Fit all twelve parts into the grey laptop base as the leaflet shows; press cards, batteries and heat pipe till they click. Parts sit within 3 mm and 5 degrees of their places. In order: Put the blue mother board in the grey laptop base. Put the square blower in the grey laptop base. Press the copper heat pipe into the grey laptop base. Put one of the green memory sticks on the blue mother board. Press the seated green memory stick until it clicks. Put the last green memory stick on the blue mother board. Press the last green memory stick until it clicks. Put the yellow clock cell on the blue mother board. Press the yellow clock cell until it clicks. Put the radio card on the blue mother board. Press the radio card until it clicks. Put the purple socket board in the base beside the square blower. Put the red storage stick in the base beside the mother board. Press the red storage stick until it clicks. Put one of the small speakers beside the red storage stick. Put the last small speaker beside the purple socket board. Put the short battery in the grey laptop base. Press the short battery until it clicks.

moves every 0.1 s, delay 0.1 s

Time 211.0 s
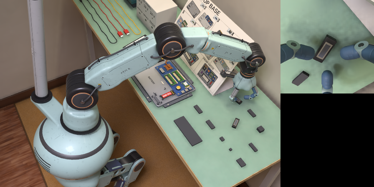C550 R605792487500600499575501566040t500472633i525514633m476514633e523701478

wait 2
R500500500
R500501501
R500503502501501500500
R500504501
R499504500
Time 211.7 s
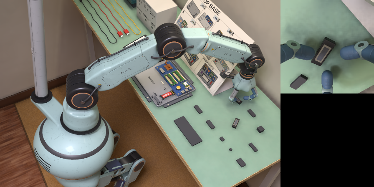C550 R605793487500600500576500565040t500472633i525514633m476514633e523701478

R499504500
R500504500
hold
hold
hold
